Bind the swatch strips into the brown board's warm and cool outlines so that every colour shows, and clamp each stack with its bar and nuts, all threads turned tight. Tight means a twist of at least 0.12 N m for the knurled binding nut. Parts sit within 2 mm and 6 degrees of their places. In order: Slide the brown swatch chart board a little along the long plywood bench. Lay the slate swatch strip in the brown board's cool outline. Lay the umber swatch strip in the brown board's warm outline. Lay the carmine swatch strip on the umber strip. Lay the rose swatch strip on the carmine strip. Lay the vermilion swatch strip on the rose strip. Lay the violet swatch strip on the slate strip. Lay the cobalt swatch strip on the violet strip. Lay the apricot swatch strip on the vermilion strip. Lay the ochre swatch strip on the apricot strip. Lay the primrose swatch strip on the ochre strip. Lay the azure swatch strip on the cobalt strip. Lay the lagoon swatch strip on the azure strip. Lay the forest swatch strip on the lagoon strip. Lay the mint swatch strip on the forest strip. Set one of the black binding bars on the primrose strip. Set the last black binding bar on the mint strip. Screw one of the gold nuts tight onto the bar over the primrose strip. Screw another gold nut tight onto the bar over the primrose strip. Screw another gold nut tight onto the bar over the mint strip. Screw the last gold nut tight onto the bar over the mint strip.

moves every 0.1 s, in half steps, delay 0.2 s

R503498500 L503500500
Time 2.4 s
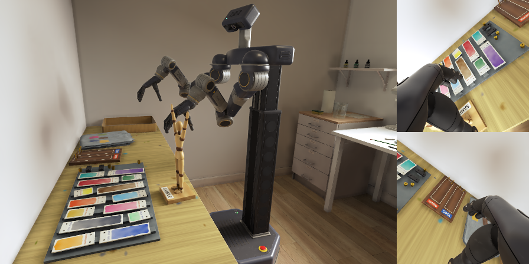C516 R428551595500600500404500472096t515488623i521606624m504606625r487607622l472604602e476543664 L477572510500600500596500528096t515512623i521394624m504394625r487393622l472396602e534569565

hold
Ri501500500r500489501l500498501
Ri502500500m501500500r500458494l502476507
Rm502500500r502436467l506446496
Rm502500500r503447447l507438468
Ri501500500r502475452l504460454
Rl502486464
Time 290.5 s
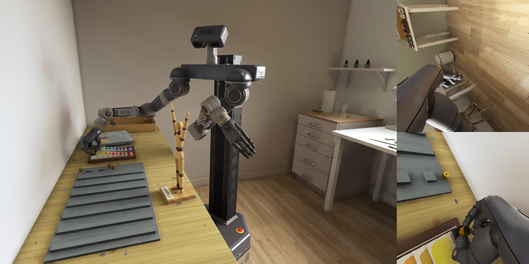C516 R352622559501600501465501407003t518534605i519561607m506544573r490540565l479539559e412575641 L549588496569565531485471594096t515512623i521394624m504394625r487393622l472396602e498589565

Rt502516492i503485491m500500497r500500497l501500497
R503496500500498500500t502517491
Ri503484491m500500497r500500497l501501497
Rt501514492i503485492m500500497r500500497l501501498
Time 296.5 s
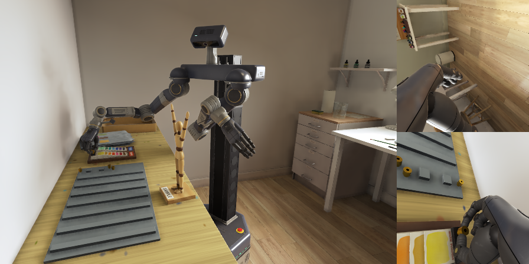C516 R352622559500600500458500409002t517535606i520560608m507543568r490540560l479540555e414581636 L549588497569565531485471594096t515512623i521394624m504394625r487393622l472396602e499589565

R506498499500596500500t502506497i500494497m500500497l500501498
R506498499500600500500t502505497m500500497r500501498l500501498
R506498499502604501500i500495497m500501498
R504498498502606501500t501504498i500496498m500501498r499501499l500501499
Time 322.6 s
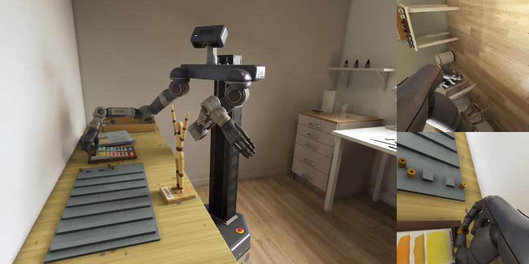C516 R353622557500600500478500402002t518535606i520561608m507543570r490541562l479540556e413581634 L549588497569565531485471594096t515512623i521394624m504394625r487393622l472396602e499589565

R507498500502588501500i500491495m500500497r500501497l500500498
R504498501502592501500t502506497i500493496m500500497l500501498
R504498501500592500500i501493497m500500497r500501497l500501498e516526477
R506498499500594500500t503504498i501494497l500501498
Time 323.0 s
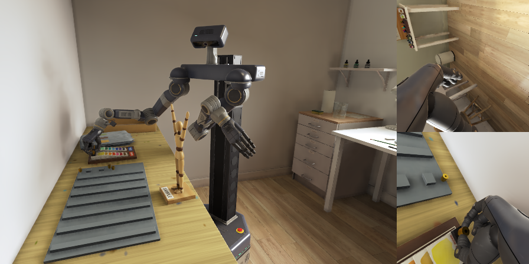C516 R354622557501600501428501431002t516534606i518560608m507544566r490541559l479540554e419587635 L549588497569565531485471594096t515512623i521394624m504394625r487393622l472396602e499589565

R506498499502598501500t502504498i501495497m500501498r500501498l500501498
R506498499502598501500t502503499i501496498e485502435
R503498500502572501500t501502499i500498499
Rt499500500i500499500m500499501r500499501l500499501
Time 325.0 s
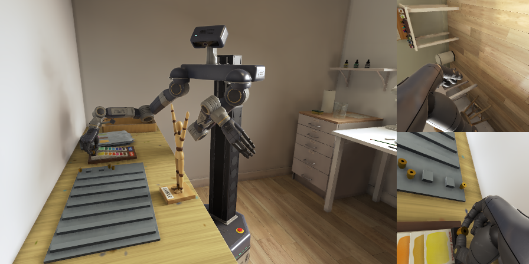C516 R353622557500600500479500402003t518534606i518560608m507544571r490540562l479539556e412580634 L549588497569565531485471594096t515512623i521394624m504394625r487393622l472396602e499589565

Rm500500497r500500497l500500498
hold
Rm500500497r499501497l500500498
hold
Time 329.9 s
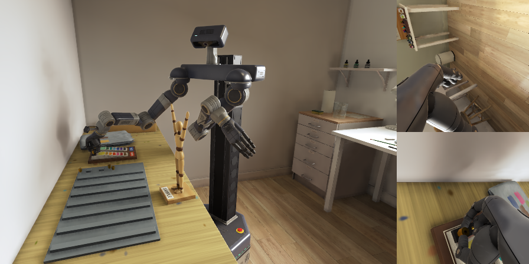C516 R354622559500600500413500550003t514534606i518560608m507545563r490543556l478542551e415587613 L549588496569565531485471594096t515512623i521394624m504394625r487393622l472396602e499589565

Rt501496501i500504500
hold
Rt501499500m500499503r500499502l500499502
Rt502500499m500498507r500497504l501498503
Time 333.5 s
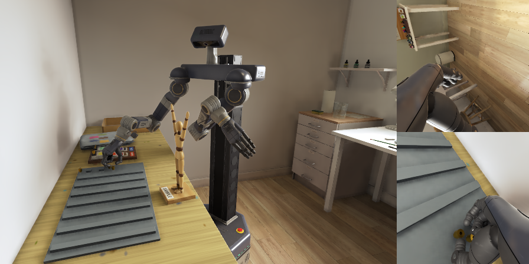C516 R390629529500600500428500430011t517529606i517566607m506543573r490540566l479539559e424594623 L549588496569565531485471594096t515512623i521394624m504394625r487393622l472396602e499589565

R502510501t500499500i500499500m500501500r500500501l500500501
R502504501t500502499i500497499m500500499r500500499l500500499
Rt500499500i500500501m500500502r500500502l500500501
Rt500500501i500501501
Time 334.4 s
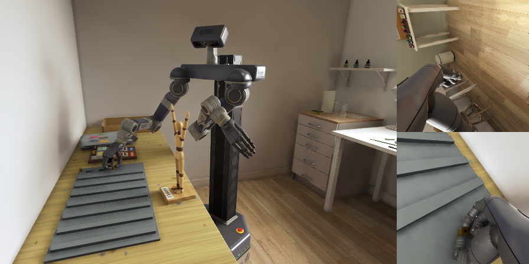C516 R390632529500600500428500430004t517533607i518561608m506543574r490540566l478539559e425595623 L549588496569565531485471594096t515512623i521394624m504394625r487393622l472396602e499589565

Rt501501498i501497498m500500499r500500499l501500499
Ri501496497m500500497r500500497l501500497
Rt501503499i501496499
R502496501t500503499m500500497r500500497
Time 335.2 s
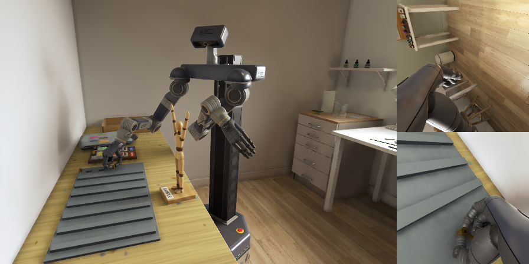C516 R390629529500600500428500430003t518533606i519559608m506543569r490540561l479539555e424595623 L549588496569565531485471594096t515512623i521394624m504394625r487393622l472396602e499589565

R493444507t500503499i500496498m500500497r500501498l500501498
R485446514500498500500
R469456530500490500500
R453466545500480500500m500501499r500501499l500501499
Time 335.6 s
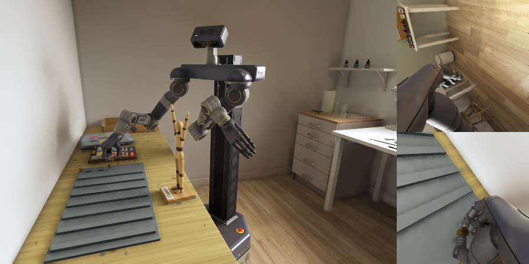C516 R387616532500600500430500429003t518533606i518559608m506543565r490541559l478541553e419591623 L549588496569565531485471594096t515512623i521394624m504394625r487393622l472396602e499589565

R438480559500472500500e489474554
R427494568500466500500
R423500573500464500500r499501499
R425498572498466499500
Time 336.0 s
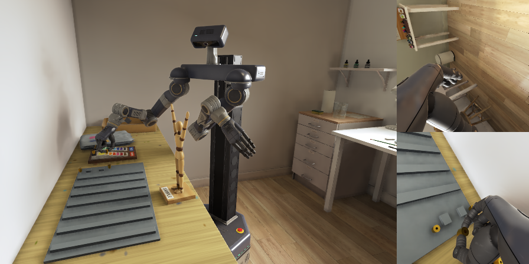C516 R375613543500600501444501417003t518533606i518559608m506544564r490541558l478542552e417585634 L549588497569565531485471594096t515512623i521394624m504394625r487393622l472396602e499589565

R426498570500466500500
R427500568500466500500
R437506561499474502500e481472509
R451514549499482502500
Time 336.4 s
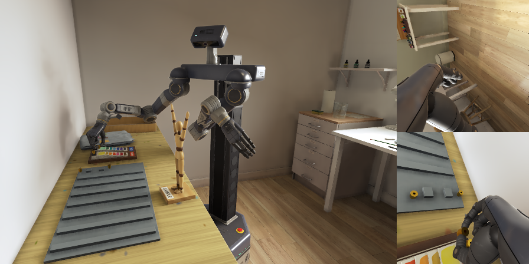C516 R358613559501600500467501406003t518533606i518559608m506544564r490542557l478542552e415580640 L549588497569565531485471594096t515512623i521394624m504394625r487393622l472396602e499589565

R471522531
R488524514
R498514503502500501500
hold
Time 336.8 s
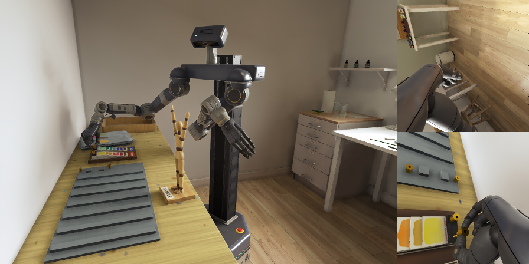C516 R351618567501600500475500403003t518533606i518559608m506544564r489542557l478542552e414578640 L549588497569565531485471594096t515512623i521394624m504394625r487393622l472396602e499589565

hold
R501500498t500504498i501495497
R502502497t500505498i501494497m500500499r500501499
R502504497l500500499
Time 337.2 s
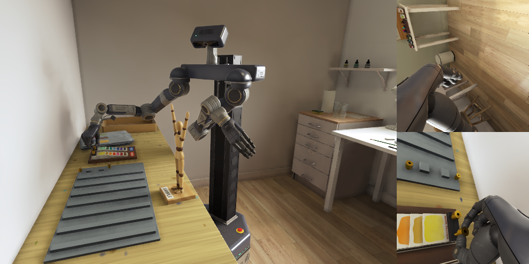C516 R350619566500600500475500403003t518533606i518559608m506544564r489542557l478542552e414578640 L549588497569565531485471594096t515512623i521394624m504394625r487393622l472396602e499589565

R501504498m500501499
R502506501m500501499
R503506500
R503504500
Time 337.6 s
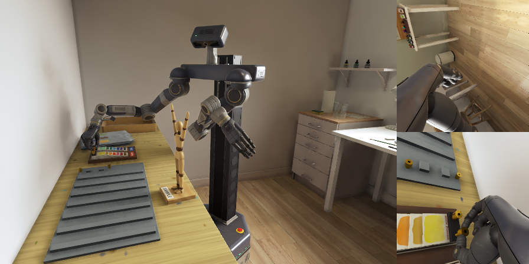C516 R350620566500600500475500403004t518533606i518559608m506545563r490543557l478542551e414579639 L549588496569565531485471594096t515512623i521394624m504394625r487393622l472396602e499589565

R503504500
hold
hold
R504502501500540500500t500507497i501493497e525528503
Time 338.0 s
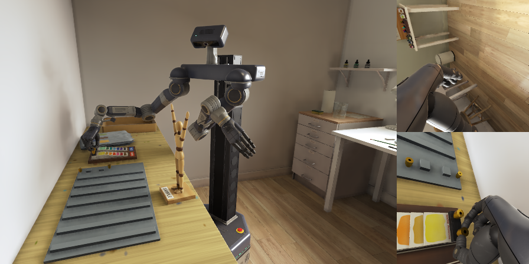C516 R350621566500600500475500403004t518533606i518559607m506545563r490543557l478542551e414579639 L549588497569565531485471594096t515512623i521394624m504394625r487393622l472396602e499589565

R505500503500580500500t501512494i502489494m500499501
R507500505500594500500t502515492i503486492l501500500e543548498
R506500502500596500500
R507500500501600498500m500500499
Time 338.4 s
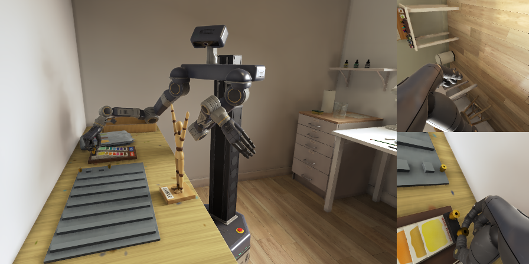C516 R350621567500600500434500425003t517534606i518559608m506545564r490543557l478542551e421587640 L549588497569565531485471594096t515512623i521394624m504394625r487393622l472396602e499589565

R507500500500604500500r500500499
R507500497502606501500e491510440
R507500497502606501500
R505500496500606500500
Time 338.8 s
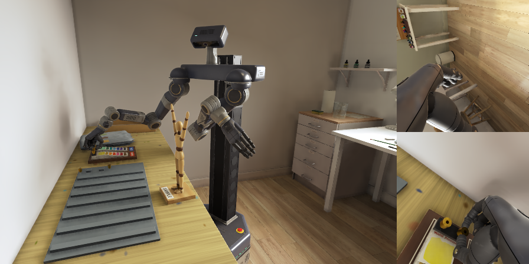C516 R351621567500600500400500492003t518534606i518559608m506545563r490543556l478542551e423592630 L549588497569565531485471594096t515512623i521394624m504394625r487393622l472396602e499589565

R505500496500606500500t502513493i503487492e461476413
R505500496502578501500t501506497i501493497
Rt500499500i499500500
R502500497500478500500t500498500i499502500
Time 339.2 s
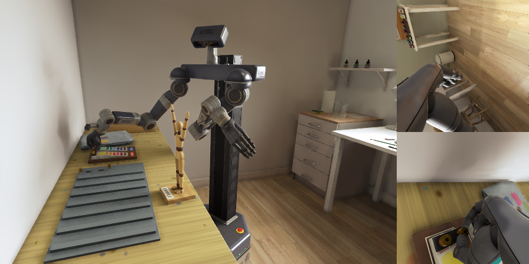C516 R351621567500600500421500561003t517534606i518559608m506545563r490543556l478542551e416589615 L549588496569565531485471594096t515512623i521394624m504394625r487393622l472396602e499589565

R501500498500430497500t500496501i499503500
R502498501498404499500i500503500e529518577
R502496501500396500500t500499500
R502498501500396500500i500502500m500499503r500499502l500499501
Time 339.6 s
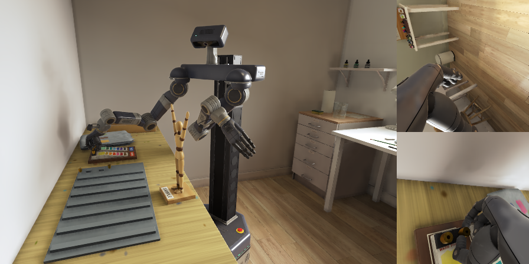C516 R351622566501600500402501522008t517530607i518562608m506545563r490543556l478542551e420591624 L549588496569565531485471594096t515512623i521394624m504394625r487393622l472396602e499589565

R502498501499396502500m500499506r500497503l501497503e512490563
R502498501497398500500m500500507r500498506l501498505
R499498502498400499500m500500506r500499504l500499504
R499498502498400499500t500502499i500498499m500500506r500500507l500500506
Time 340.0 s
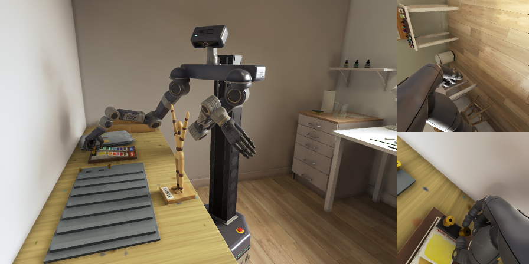C516 R351622567501600501416501446008t517530606i518564608m506544568r490540559l479539554e423590637 L549588497569565531485471594096t515512623i521394624m504394625r487393622l472396602e499589565

R499496502497400500500t501510496i501491496m500500503r500500503l500500503
R498494499497438500500t500503499i500497499m500500503r500500504l501500503
R501496498500514500500t501510496i502491496m500500499r500500499l501500499
R504496501500572500500t502516491i503485491m500500497r500500497l501500497
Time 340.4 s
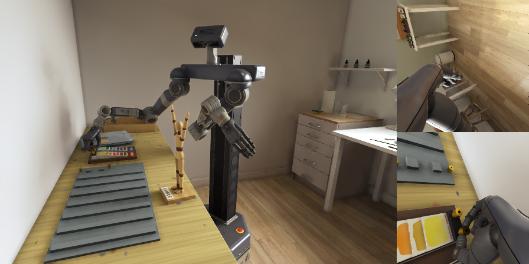C516 R350622567500600500465500406003t518534605i518561607m506543573r490540565l478539559e417582639 L549588497569565531485471594096t515512623i521394624m504394625r487393622l472396602e499589565

R504496501499594502500t502518490i503484490r500500497l501500497e532532500
R506496499500598500500t503518490i503483490m500500497r500500497l501500497
R507496497500600500500t503516491i501484491m500500497r500500497l501501498
R505498496502604501500t503514492i501486492m500500497l500500498
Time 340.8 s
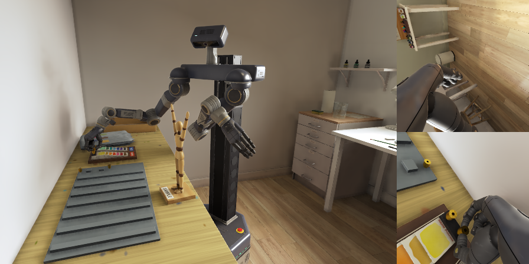C516 R351622567501600500412501452002t517535606i519561607m506544569r490540562l479539556e423589639 L549588497569565531485471595096t515512623i521394624m504394625r487393622l472396602e499589565

R502498497502606501500t502512493i502488493m500500497r500501497l500500498e480504434
R502498497502608501500t502510494i502489494m500500497r500501497l500500498
R502498497502608501500t502509495i502491495m500500497l500501498
R502496497502600501500t501506497i501494497e464476416
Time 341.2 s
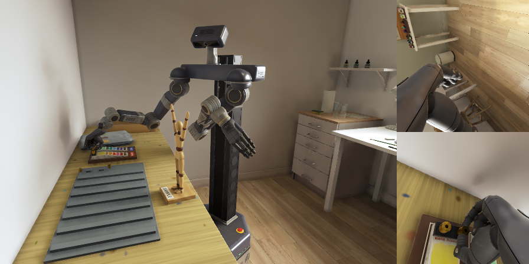C516 R351622567501600500402501519002t517535606i518560607m506544566r490541559l479539553e420591625 L549588497569565531485471595096t515512623i521394624m504394625r487393622l472396602e499589565

R502496497500560503500t500502499i500498499m500500501r500500501l500500501
R501496498500512503500t500499500i500501500m500500502
R500496500500458500500t501498501i500502500
R499498502501418498500t501497500i500503500
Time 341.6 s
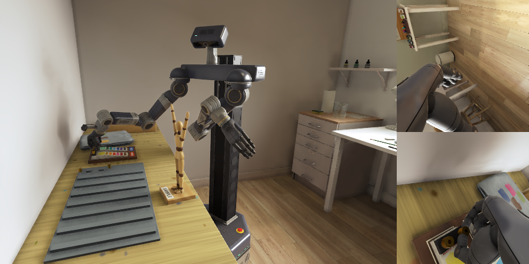C516 R351622566500600500420500559003t516534606i518561608m506544566r490541558l478540553e416588615 L549588496569565531485471594096t515512623i521394624m504394625r487393622l472396602e499589565

R500498503500400500500e529514580
R502498501500396500500
R502498501500396500500
R502498501500396500500m500500503r500500502l500500502e507484559
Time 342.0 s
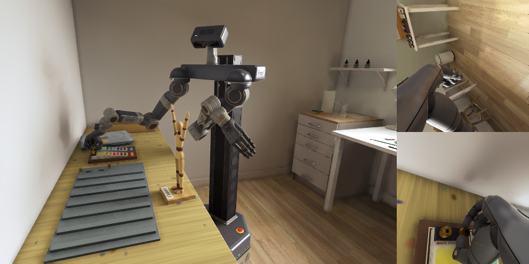C516 R351621567501600501400501494007t517531606i518564608m506544566r490541559l478540553e422591630 L549588497569565531485471594096t515512623i521394624m504394625r487393622l472396602e499589565

R500498500497400500500t500499500m500500505r500500503l501499503
R499498502497404500500t500502500i500498500m500500507r500499507l500499506
R499498502498406499500t500504499i500496499r500500505l500500504
R499496502498406499500t500501500i500499500m500500503r500500504l500500503
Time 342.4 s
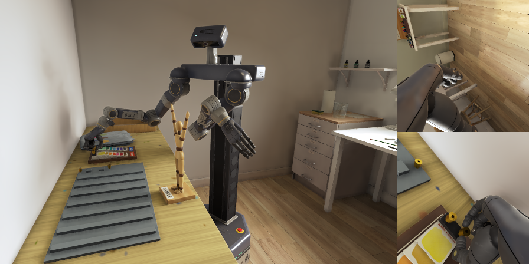C516 R351622566500600501432501427008t517531606i518564608m506543571r490540562l479539557e421587640 L549588497569565531485471594096t515512623i521394624m504394625r487393622l472396602e499589565

R501496498497430500500t501504498i501495498r500500501
R501496498497468500500t501511495i502488494m500500498r500500498l501500498
R503496500500492500500t503519490i504482489m500500497r500500497
Rt502518490m500500497
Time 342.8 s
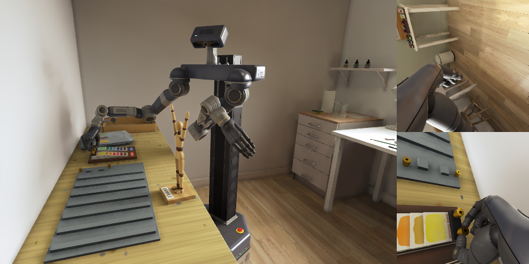C516 R350622566500600500474500403003t518534605i518560607m506543573r490540566l479539559e415581639 L549588496569565531485471594096t515512623i521394624m504394625r487393622l472396602e499589565

Rt502517491i503484491m500500497r500500497l501500497
R504498501500524500500t502515492i503486492m500500497r500500497
R504498501502564501500t501513493i502487493m500500497e528520520
R506500502503588500500t501511494i500489494m500500497r500500497l500500498
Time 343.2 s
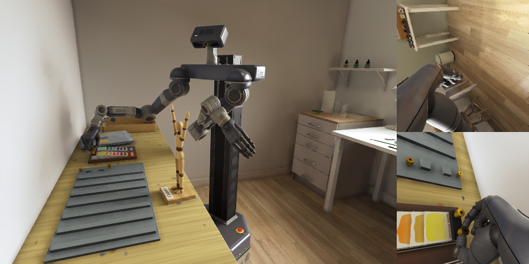C516 R350621567500600500468500405002t518535606i520561608m506543569r491540562l479539556e416582639 L549588497569565531485471594096t515512623i521394624m504394625r487393622l472396602e499589565

R504500501500596500500t502510495i500490495m500500497l500500498
R504500501500598500500t503508496i502491496m500500497r499500497l500500498
R506498499500600500500i502492496m500500497r499501498l500501498
R504498498502604501500t502507497i501493497m500501498e493516444
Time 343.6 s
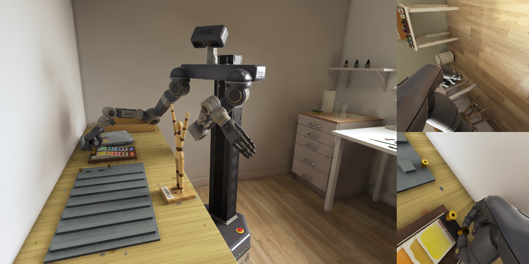C516 R351621567501600500415501448002t516535606i518560608m506543566r491540559l479539553e422588639 L549588497569565531485471594096t515512623i521394624m504394625r487393622l472396602e499589565

R504498498502606501500t502506497m500501498r500501499
R504498498502606501500i501494497m500501499r500501499l500501499e470494422
R504498498502606501500t502506497i501495497m500501499r500501499
R502498497502592501500t501504498i500497498
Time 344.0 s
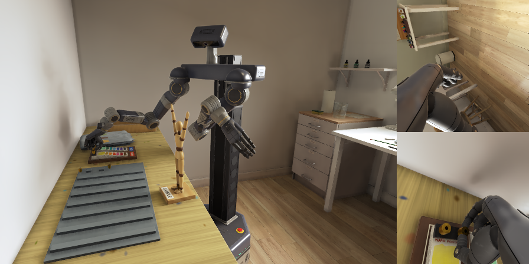C516 R351621567500600500403501524003t517534606i518560608m506544563r490541557l479540552e419590625 L549588496569565531485471595096t515512623i521394624m504394625r487393622l472396602e499589565

R502498497503550500500t500501500i500499500m500500501r500500501
R503498500501500498500t500499500i500501500m500499501r500499501l500499501e494494498
R502498501501448498500t500497500i500502500e511508547
R503498502501410498500i499503500
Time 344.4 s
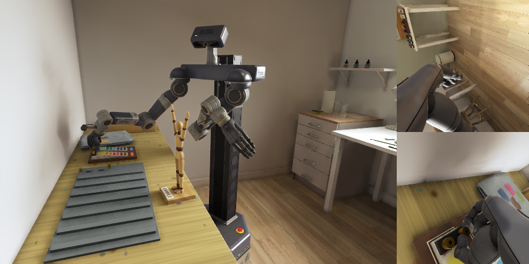C516 R351621566500600500419500558004t516534606i518561608m506545563r490541557l478541551e415588615 L549588496569565531485471594096t515512623i521394624m504394625r487393622l472396602e499589565

R503498502500398500500t500498501i500502500e533514582
R502500501498396499500t500499500
R500500500498396499500m500499504r500500503l500500503
R500498500500396500500t501499500m500500506r500500504l501500503e503482558
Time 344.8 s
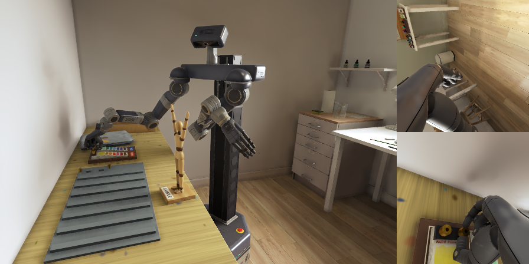C516 R351622567501600501400501490008t516531606i518563608m506544564r490541558l478540552e421590631 L549588497569565531485471594096t515512623i521394624m504394625r487393622l472396602e499589565

R500498500499400502500m500500506
R499498502498404499500t501504500i500496500m500500507r500500506l501499505
R499498502498404499500t501506498i501495498m500500504r500500504
R500496500497410500500t500503500i500497500m500500504r500500504
